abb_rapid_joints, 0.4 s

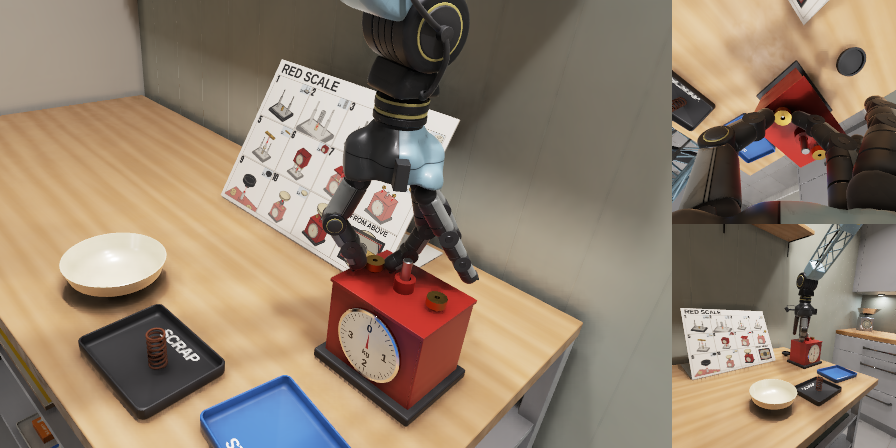R joints 32 39 -7 92 6 50 27, 641 -429 155, 0 0 -100, 38 -93 0, 21, tips 0 -25 175, 30 109 169, 0 20 178, -30 110 169. Torso joints 516. Camera 73 -541 514, 84 25 -49, 34 -94 9
MoveAbsJ [31.7,38.8,-6.8,91.9,5.7,49.8,27.1], vmax, fine, tool0;
g_MoveTo 21.0;
Set_thumb [0.0,-24.6,175.3];
Set_index [30.3,109.2,168.6];
Set_middle [0.0,19.7,177.8];
Set_ring [-30.3,110.1,168.9];
Set_torso [515.9];

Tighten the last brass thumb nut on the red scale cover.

MoveAbsJ [35.9,38.7,-0.7,91.9,0.5,49.7,5.6], vmax, fine, tool0;
g_MoveTo 24.9;
Set_thumb [0.0,-26.6,175.3];
Set_index [30.3,111.3,167.3];
Set_middle [0.0,21.5,177.6];
Set_ring [-30.3,109.8,169.4];
